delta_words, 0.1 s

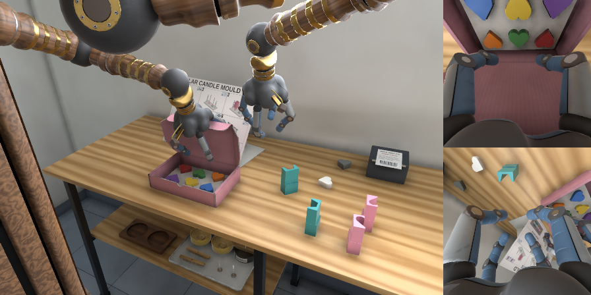R 122 397 894, 10 95 31, -89 -6 45, 63, tips 0 -41 179, 42 0 179, 0 41 179, -42 0 179. L -82 501 976, 21 90 38, -92 31 -22, 110, tips 0 65 178, 64 0 178, 0 -65 179, -64 0 179. Base. Camera 1425, -2 47 88, 100 4 0

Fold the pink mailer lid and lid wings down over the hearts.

R down 1 away 1 tipaway 0 open 1t500500500i500500500m500500500r500500500 L left 4 down 14 near 5 tipaway 3 tipright 1 open 1t500500500i500500500m500500500r500500500 B500500500
